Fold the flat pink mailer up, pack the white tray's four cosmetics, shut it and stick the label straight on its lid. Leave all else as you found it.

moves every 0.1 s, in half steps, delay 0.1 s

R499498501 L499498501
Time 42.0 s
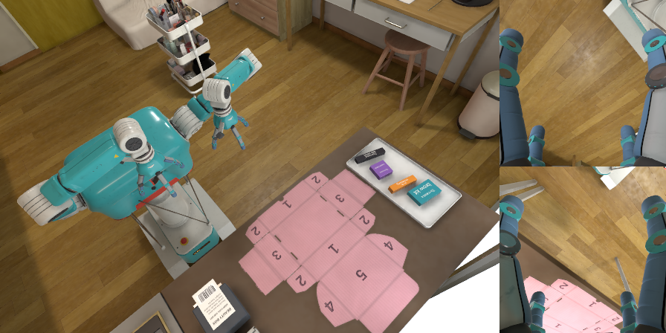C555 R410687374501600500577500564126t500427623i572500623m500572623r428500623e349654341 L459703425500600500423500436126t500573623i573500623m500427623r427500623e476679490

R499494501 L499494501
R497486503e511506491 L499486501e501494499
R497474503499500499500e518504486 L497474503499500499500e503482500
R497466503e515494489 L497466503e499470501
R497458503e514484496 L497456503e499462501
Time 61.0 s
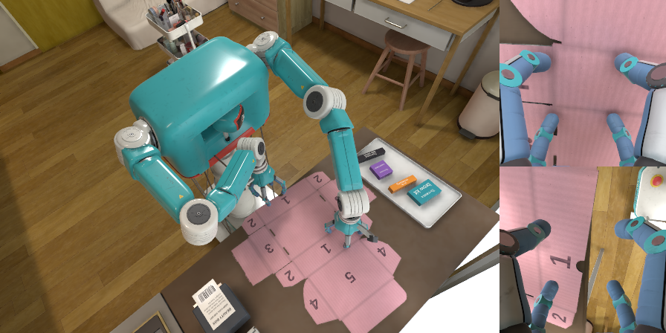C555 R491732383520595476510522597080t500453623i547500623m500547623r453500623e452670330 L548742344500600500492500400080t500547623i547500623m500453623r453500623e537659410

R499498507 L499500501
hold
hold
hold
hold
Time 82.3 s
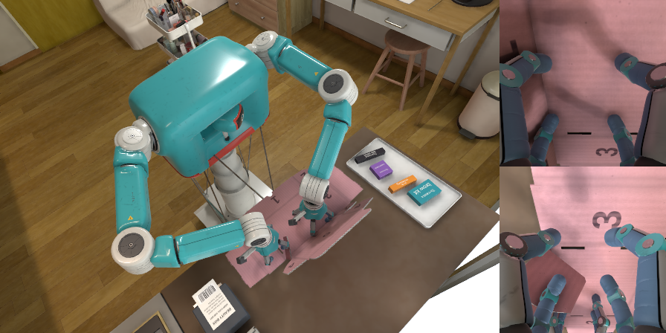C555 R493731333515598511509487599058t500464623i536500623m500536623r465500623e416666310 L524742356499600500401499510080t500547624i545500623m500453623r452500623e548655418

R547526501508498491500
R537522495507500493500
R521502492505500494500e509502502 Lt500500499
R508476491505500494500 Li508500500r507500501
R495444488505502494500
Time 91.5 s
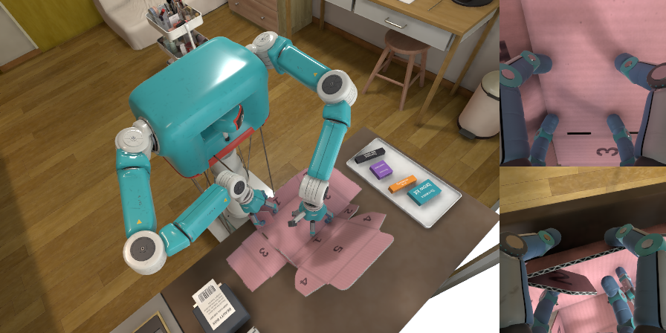C555 R487732364538592502590463479060t500464623i536500623m500537623r463500623e417674311 L524742355499600500400499510080t500547623i545500623m500453623r453500623e547655417

R539496535501484487500 Lr488500502
R536496532495474490500 Li508500501
R530498527492474491500t500505500i495500500m500495500r501500500
R519502517495480493500r499500500
R509502508500488494500t500505500i494500500m500495500r499500500 Li508500501r487500501
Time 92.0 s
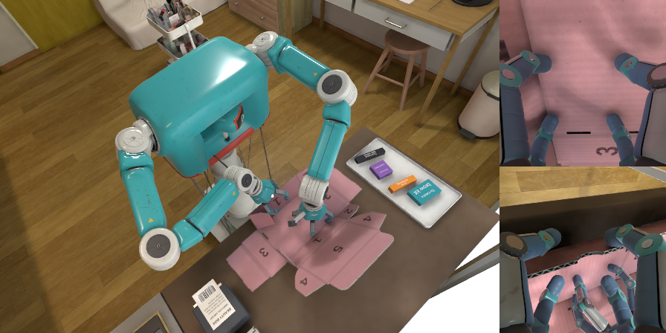C555 R498731374549587510587452494055t500466623i534500623m500535623r464500623e425678314 L524742356500600500400500510080t500547623i546500623m500453623r454500623e547655417

R504502501502494494500t500505500i494500500m500495500
R501502499t500505500i494500500m500495500 Lt500501500r486500501
R500502500501500499500t500505500i494500500m500495500 Li509500501
Rt500505500i494500500m500495500e499496499
Rt500505500i494500500m500495500
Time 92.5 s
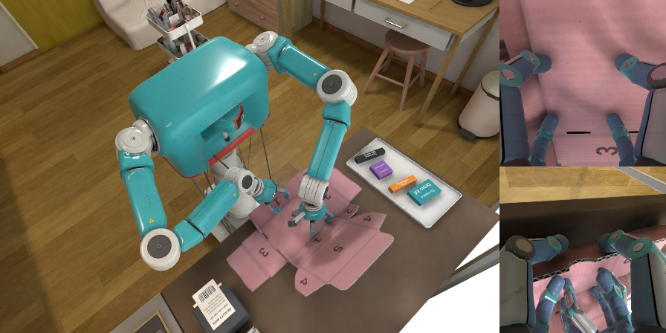C555 R499732375551585513586449497041t500474623i526500623m500528623r463500623e424679314 L524742356500600500400500510081t500547623i546500623m500453623r454500623e547655417

Rt500505500i494500500m500495500
Rt500505500i499500499m500495500 Lr485500500
Rt500505500m500495500 Li510500500
Rt500505500i501500499m500495500
R501498499t500505500m500495500
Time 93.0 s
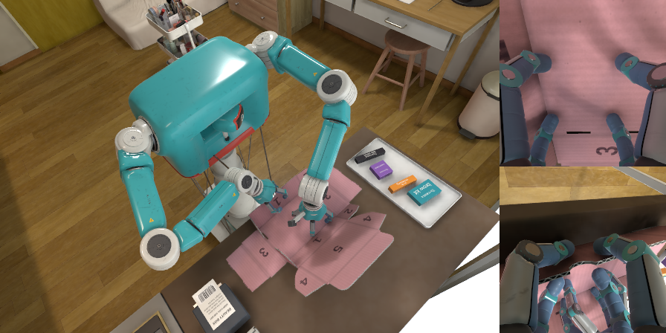C555 R499732375551585512586449497028t500481623i523500623m500522623r463500623e424678314 L524742356500600500400500510081t500547623i546500623m500453623r454500623e547655417

Rt500505500m500495500
Rt500500499m500495500 Lt500500499r484500500
Rt500499499m500495500 Li510500500
R503498497501500501500m500495500
R503498497503500503500m500495500 Lt500500501
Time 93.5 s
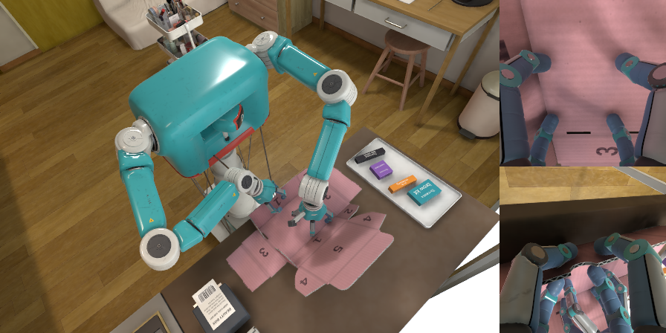C555 R499732375551585513586449497018t500483623i523500623m500514623r463500623e424678314 L524742356500600500400500510081t500547622i546500623m500453623r454500623e547655417

R507498493509500508500m500495500 Lt500500501
R512496487519500517500m500495500
R517496481527500524500m500494500
R520496478530500527500m500494500 Lr483500500
R517498481528500522500r501500500
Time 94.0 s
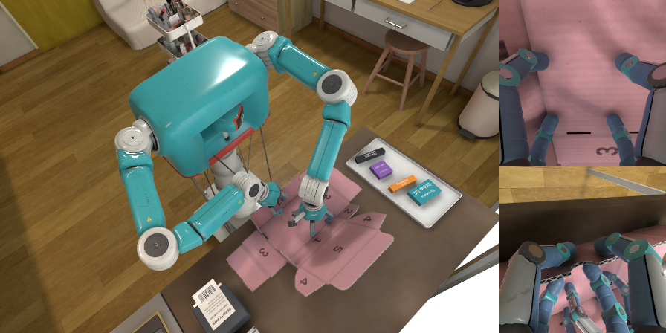C555 R501732372539588526592463490012t500482623i524500623m500508624r463500623e424674313 L524742356500600500400500510081t500547623i549500623m500453623r454500623e547655417

R512504487519500514500t500513493i481500491m500482487r521500494
R507508493509500508500t500525484i465500477m500469469r539500482 Lt500499500i507500501
R503508497t500531475i458500464m500465455r546500469
Rt500529478i464500470m500466458r531500478 Li506500501
Rt500527478i466500471m500466459r515500491
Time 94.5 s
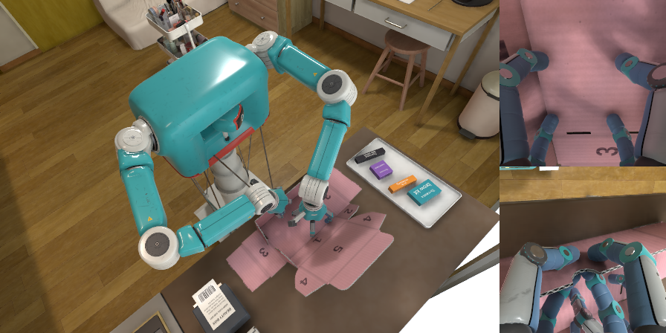C555 R503732370530588537595473486001t500487621i515500620m500502620r492500612e425675314 L524742355500600500400500510081t500547623i549500623m500453623r454500623e547655417

R499506501t500526479i467500472r514500492 Lr483500500
Li506500501
Li505500501r482500500
R499506501i467501472r515500489 L498524509
L498514506
L501494508t500509500i515500499m500491500r473500497
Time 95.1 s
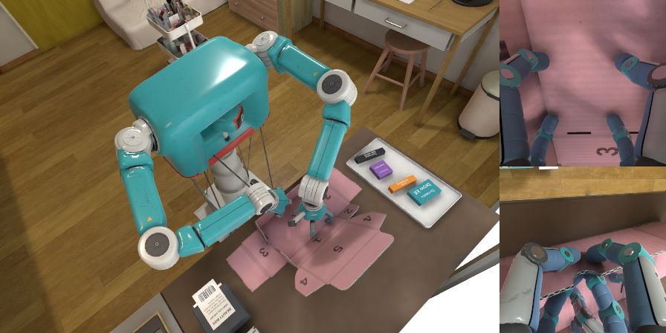C555 R503732370531588536595473485001t500488620i514500620m500502621r492500613e425675314 L523742355500600500400500510080t500547623i548500624m500453623r452500623e547655417

Ri467501473m499465459 L505466512500502500500t500517500i525500497m500483500r467500493
Ri467502473m499465459 L518436522500510500500t500524500i528500496m500476500r481500496
Rt500525480i466500470 L533424538501520501500i515500499r496500501
L548430548505530507500i504500501r506500504e546454554
L558442549506540514500t500504500i497500502
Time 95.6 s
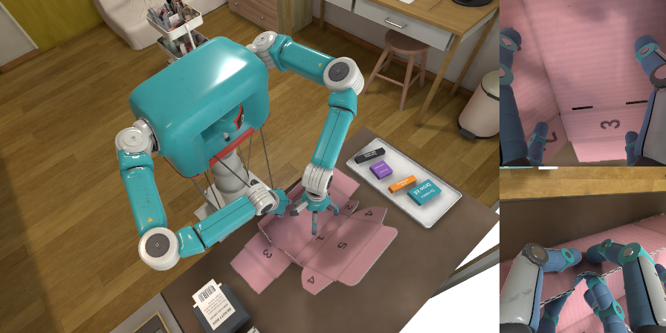C555 R503732370531588537595472486000t500489620i514500620m500502621r492500613e425675314 L529729362499600501402499520126t500571623i577500621m500429623r421500620e555645426

L562454547511550521500m500499500
L565468544517556526500i498500501
L566474537519556527500
L563480532519552527500r501500500
L551490518515540522500
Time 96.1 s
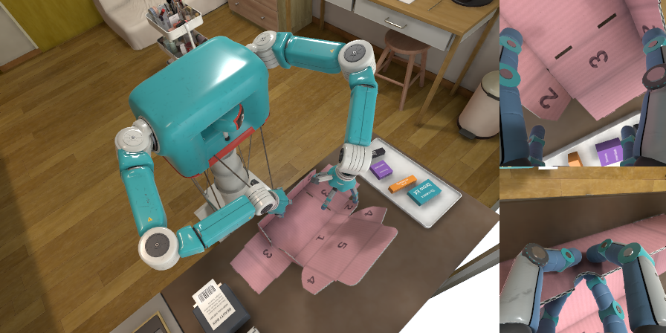C555 R503732370531588537595472486000t500489620i514500620m500502621r492500613e425675314 L547719374481597517425475561126t500573623i573500623m500427623r426500623e563648435

L536500505514526515500
L525506493510514509500
L518512486509504508500
L516514482507500507500
L514514481507500504500
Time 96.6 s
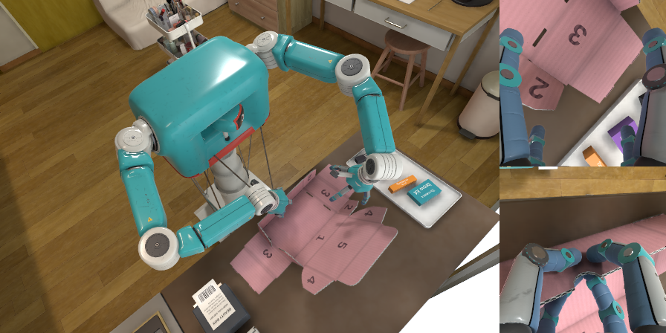C555 R503732370531588537595472486000t500489620i514500620m500502621r492500613e425675314 L555721374472591531440459569126t500573623i573500623m500427623r427500623e557656427

L507516483507500504500
L496518486507502501500
L482518490507504498500
L468520493505504494500
L460518497504504490500
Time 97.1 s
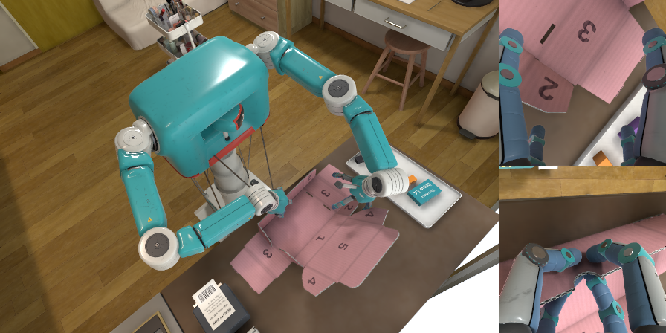C555 R503732370531588537595472486000t500489620i514500620m500502621r492500613e425675314 L554726370472588538442453567126t500573623i573500623m500427623r427500623e548663418

L459508504502506483500
L461498511500508476500e515460510
L463494518498508475500
L463492521498508472500
L463494521500508470500
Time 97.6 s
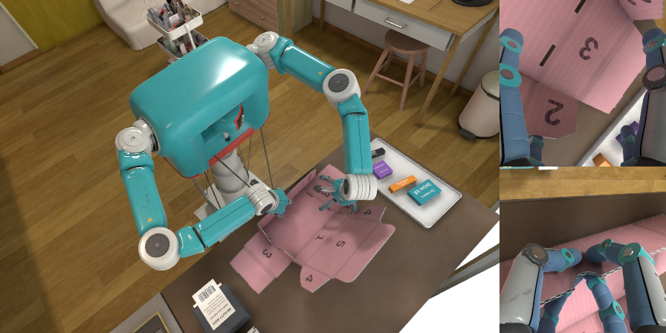C555 R503732370531588537595473486000t500489620i514500620m500502621r492500613e424675314 L544727372492592539438465570126t500573623i573500623m500424622r427500623e551653421

L464498522503508473500m500505502
L467500525503508476500
L470504527503508481500m500506503
L473506527503506484500m500506503
L477508523502504483500m500507503
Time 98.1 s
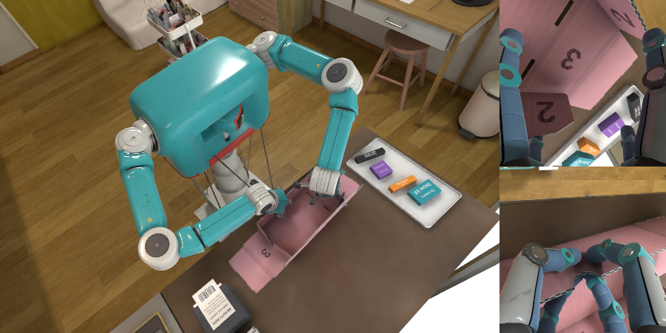C555 R503732370531588537595473486000t500489620i514500620m500502621r492500613e424675314 L537727378517590540435480573126t500573623i573500623m500424622r427500623e549647420

L483510517499504480500
L489512509496504480500m500507502e481486488
L493512505493502481500m500507502e479488487
L498510496495502482500e481500486
L501506487498502485500
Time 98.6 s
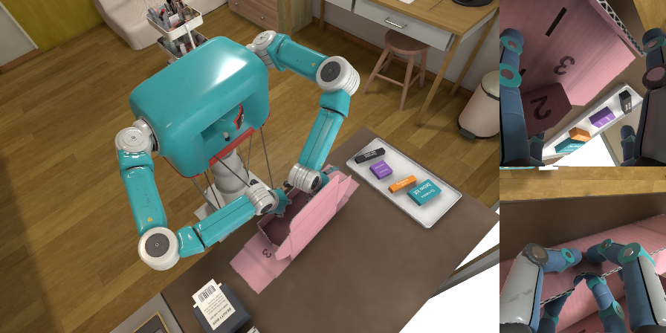C555 R503732370531588537595472486000t500489620i514500620m500502621r492500613e425675314 L534729381534587536434494575126t500573623i573500623m500427623r427500623e546644418

L503502484501500490500t500499500
L503502484m500502501
L502502489501502499500t500498500m500500501
hold
L497500495m500499500
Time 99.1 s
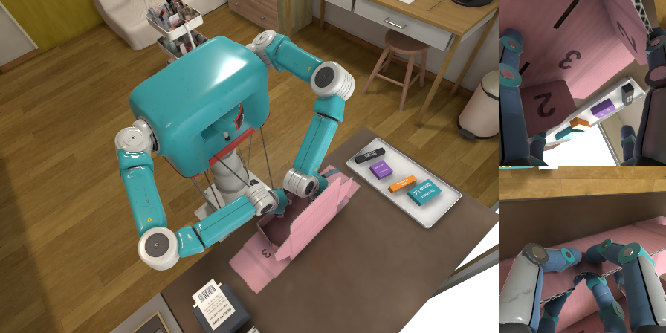C555 R503732370531588536595473486000t500489620i514500620m500502621r492500613e424675314 L536730379541584536434500575126t500574623i573500623m500431624r427500623e542645415

Lt500497501
Lm500499500
Lt500497501m500499500
Lm500499500
R499504504501496501500
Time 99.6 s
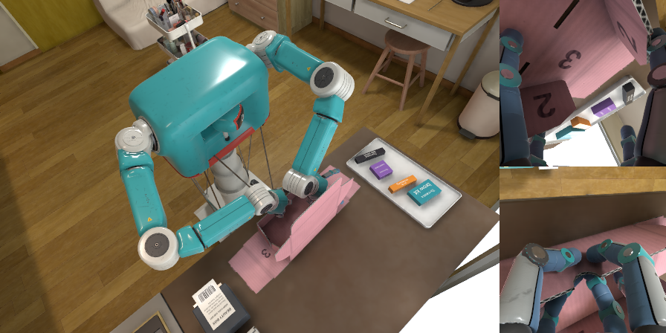C555 R503732370531588536595472485000t500489620i514500620m500502621r492500613e424675314 L536730378542584536434501575126t500573623i573500623m500428624r427500623e542645415

R498500506503494503500 L497500497t500497501m500501499
R495498509502492504500 L494500500
R485496516 L488500505
R475494526503496503500 L479498511
R465494533 L471498517t500498502
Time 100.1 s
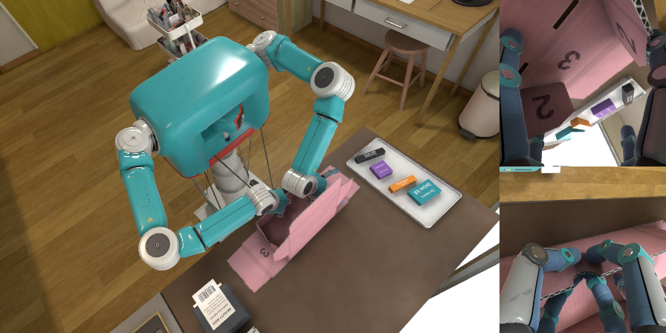C555 R502732371529588538596474488001t500488620i514500620m500502621r492500613e425675314 L535730379541584536434500575126t500572623i573500623m500427623r427500623e542645415

R460496536501500501500 L467500522m500501501
R458498538501500501500 L465500525
R457498539503500500500e488500495 L463500523
R456498538504502501500 L463500523500502500500t500495502e490490496
R457496537 L465500525
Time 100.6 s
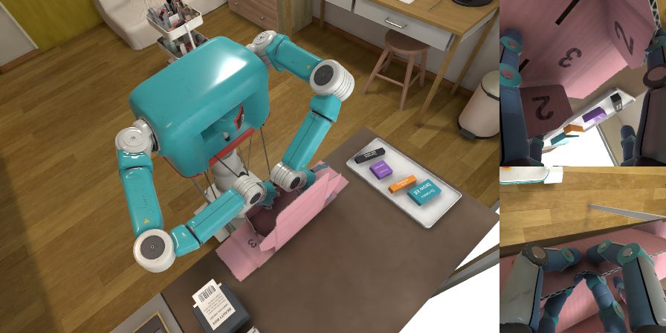C555 R492732379529588538596475485001t500488620i514500620m500503621r492500613e421675312 L526730385541584536435500576126t500574623i573500623m500426622r427500623e542644415

R464496532501500501500t500514491i480500487m500478482r508500495 L466500523m500502502
R473498524t500499500i499500500m500499500r501500500 L470502522t500495502
R483498517t500498500i501500500m500501500r499500500 L477502514t500495501m500503502
Rt500497500i503500500m500503500r498500500 L485502508501500499500m500505502
R496496502t500497499i503500499m500504499r497500500 L492504503503500497500m500506502
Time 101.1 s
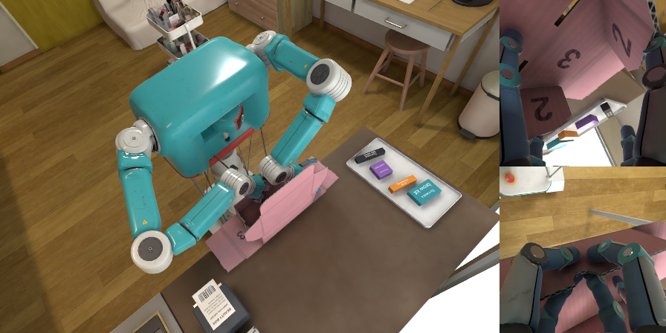C555 R484731385529588538595475483004t500486621i515500621m500504622r491500614e419676312 L518730391542584536436500577126t500572624i573500623m500424622r427500623e539642414

R497492497t500491501i509500501m500514501r489500504 L496504499503498497500m500506502
R490478491t500480502i522500502m500534501r476500508 L497504497503498497500
R475458480t500474503i528500503m500539501r466500509 L500506497503498497500t500499501
R461444465499500499500t500474502i527500502m500535501r466500506 L500508497503500497500m500505502
R450436451498500496500i516500500m500520500r477500502 L500508497503500497500
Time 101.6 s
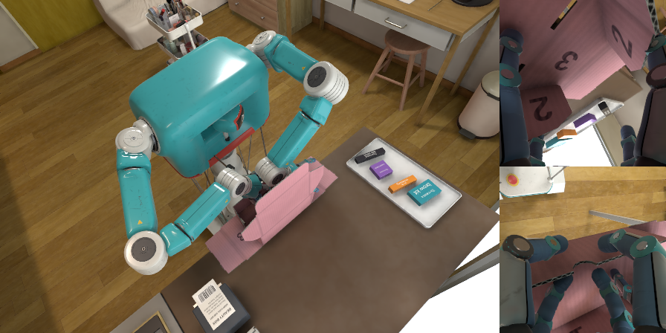C555 R481727383529588538596476484048t500468623i533500622m500529623r471500621e416672310 L517731392544582538436500577126t500572623i573500623m500427623r427500623e537643412

R443442438499500492500i508500500r490500500 L500508497503500497500
R440458426501500490500r498500500 L500510497503500497500
R434476420502502489500 L500510497503498497500
R427490422505504486500
R422504428506506484500 L499510499501500499500
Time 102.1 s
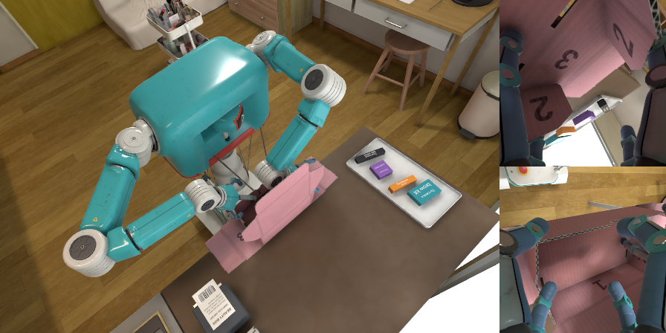C555 R466714365536585538593468483084t500451624i549500623m500549623r450500623e384660308 L517731391547579539436500576126t500573623i573500623m500427623r427500623e536644411

R415516433507506483500
R413526436509506481500
R413530441509506481500 Lt500496501
R416540453507508483500 Lm500504501
R420552469507510483500 Li500500499
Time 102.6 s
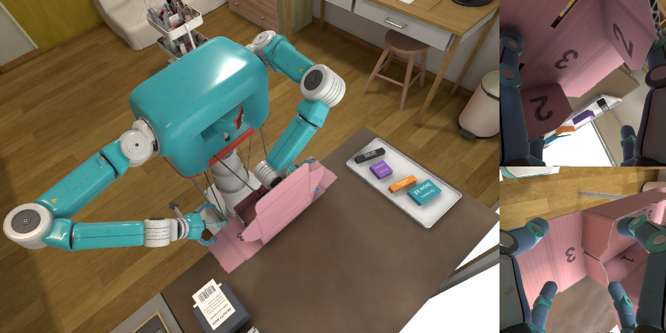C555 R441720345554573541584453473084t500451624i549500623m500549623r451500624e347647327 L517731391547579539436500577126t500573623i573500623m500428623r427500623e535644411

R422564482507510483500
R429570490508510485500
R445560496505508488500 Lt500497502
R469534499502504494500
R486516501501502496500e489522506 Lt500497502m500502501
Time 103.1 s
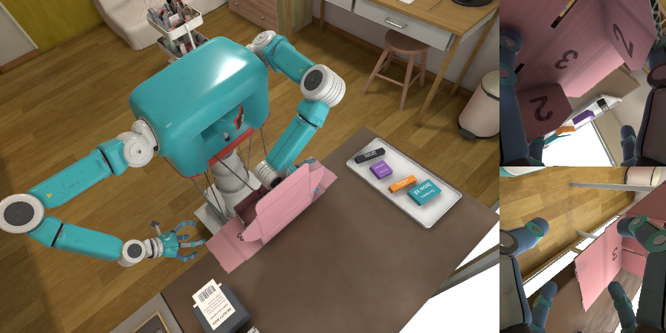C555 R424737341566563540575445462084t500451624i549500623m500549623r451500624e342648330 L517731391547579539436500577126t500573623i573500622m500428623r427500623e535644411

R490512502e482524511 Li499500501
R486512501501502499500e484524512
hold
hold
hold
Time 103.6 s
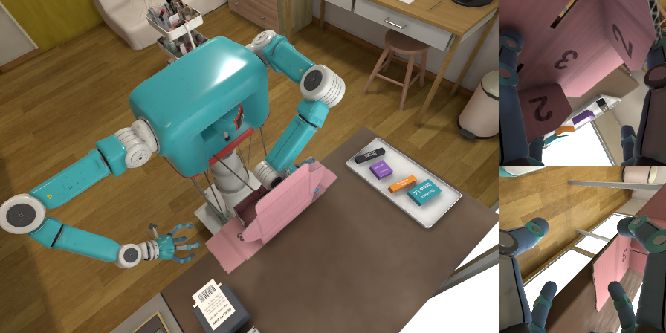C555 R421740341568562540573445461084t500451624i549500623m500549623r451500624e339651332 L517731391547579540436500576126t500573623i573500623m500428623r427500623e535644411

hold
R499514499 Lt500495501
R500534497e490548502
R503552497e489574503
R506562500500498500500e489584506 Le496508496
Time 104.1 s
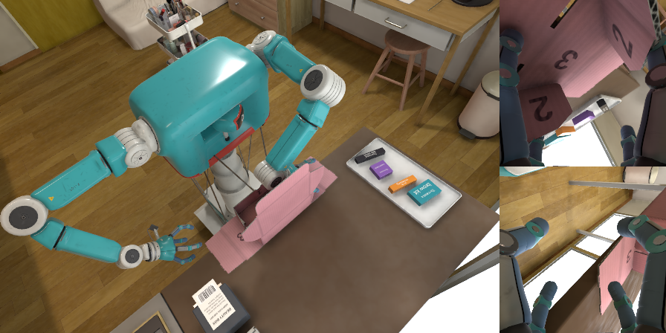C555 R421743341568562540573444461084t500451624i549500623m500549623r451500624e338656332 L517731391547579540436500576126t500572623i573500623m500428623r427500623e535644411

R516550506e495574506 Lm500502502
R525530514
R528502517
R524480516 Lt500498501
R516462509 Lm500505502
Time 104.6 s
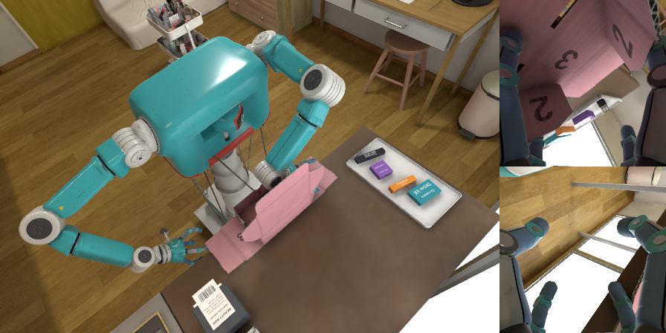C555 R427753343568562540574444462084t500451624i549500623m500549623r451500624e338670332 L517731391547579539436500577126t500572623i573500623m500425623r427500623e535644411

R514450505499498501500 Lm500506502
R519446503498492506500m500501501 Lt500498502m500507502
R523446504495488509500
R530448505494486510500
R536454505494484510500m500502500 Lt500495502
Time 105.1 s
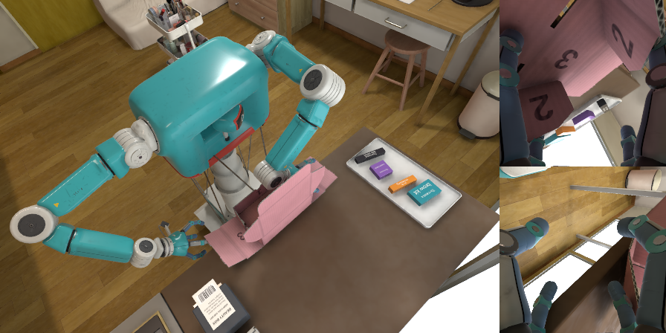C555 R432740345562566542578447468084t500451624i549500623m500549624r451500624e342660329 L517731391547579539435500576126t500575623i573500623m500428623r427500623e535644411

R541460499495482509500 Li500500501
R546466493496480504500m500502499 Lt500494502
R547470486497480503500
R550474483499482501500e539532471 Li501500499
R551474484500486500500e541528472 Lt500496502i501500499
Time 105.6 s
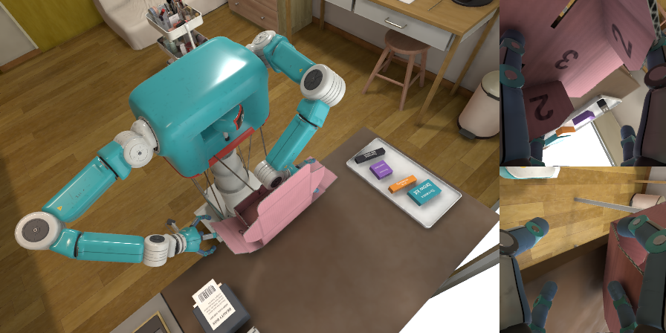C555 R442732344551571548585450483084t500451624i549500623m500548623r451500624e348664324 L517731391546579539435500576126t500573623i572500624m500428623r427500623e535644411

R553474488500492500500 Lm500503501
R552476498m500503500 Li501500499
R553478507500502500500 Lm500502501
R552482514500506500500
R551486521500510500500
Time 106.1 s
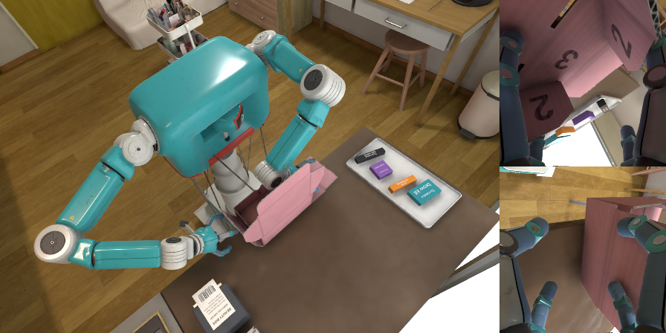C555 R457725343548571551586451488084t500451624i549500623m500549623r451500624e361672316 L517731391546579540435500576126t500573623i572500623m500428623r427500623e535644411

R550490525500512500500 Lm500502501
R548494527500512500500t500502500i498500500m500499500r503500500 Lt500495501
R543496527497510500500t500506499i490500499m500490499r510500499
R537500525497506503500t500515498i478500497m500481498r521500497 Lt500495501i501500500
R528510520492502509500t500522496i470500493m500473494r530500493
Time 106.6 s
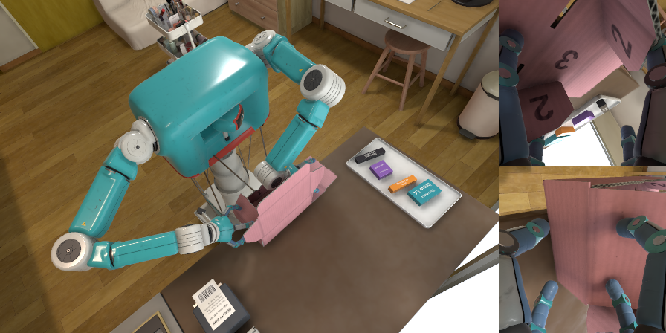C555 R469723350553572546585451480074t500455623i544500623m500542622r456500623e371676313 L517731391547579540435500576126t500572623i572500623m500427623r427500623e535644411

R521518516485500516500t500500501i501500501m500503501r498500500e551502484
R512520513483498522500t500493501i512500502m500511502 Lt500497501
R508520512483498522500t500493502i515500504m500514504r488500504 Lt500498501i502500499
R505518507484500521500t500499500i512500503m500510502r493500502
R500516503487500518500t500504500i500500501m500499501r502500501
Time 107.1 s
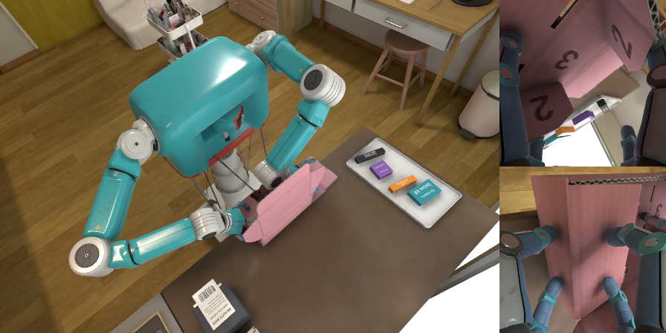C555 R474726353543583536590460485067t500460623i539500623m500540623r460500623e382676310 L517731391546579539435500576126t500571623i572500623m500427623r427500623e535644411

R499516501488500516500t500513497i479500495m500479495r521500495 Lt500498501
R497516500490500515500t500507498i484500497m500484497r514500497 Li502500499
R496516499489500512500t500504499i490500498m500489498r508500498
R496514502491498510500
R494514500495498509500m500499500
